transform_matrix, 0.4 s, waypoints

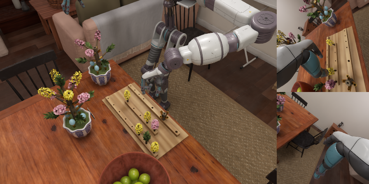R 468 -504 1114, 0 0 -100, 100 0 0, 119, tips 21 -14 152, 30 130 154, 6 130 155. L 547 427 995, 26 26 -93, -49 87 11, 35, tips 22 -20 153, 22 -97 155, 9 -54 93. Base. Camera 1083 948 1866, -42 -50 -76, -75 66 -1
right matrix: -0.001 1.000 -0.002 0.468 1.000 0.001 0.001 -0.504 0.001 -0.002 -1.000 1.114; gripper: 0.119; thumb: 0.021 -0.014 0.152; index: 0.030 0.130 0.154; middle: 0.006 0.130 0.155
left matrix: -0.835 -0.487 0.257 0.547 -0.423 0.866 0.265 0.427 -0.351 0.112 -0.930 0.995; gripper: 0.035; thumb: 0.022 -0.020 0.153; index: 0.022 -0.097 0.155; middle: 0.009 -0.054 0.093
base: 0.000 0.000 0.000

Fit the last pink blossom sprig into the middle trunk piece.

right matrix: -0.001 1.000 -0.003 0.468 1.000 0.001 0.000 -0.504 0.000 -0.003 -1.000 1.114
left matrix: -0.730 -0.657 0.189 0.613 -0.632 0.754 0.180 0.541 -0.261 0.012 -0.965 0.925; index: 0.022 -0.096 0.155; middle: 0.009 -0.054 0.092
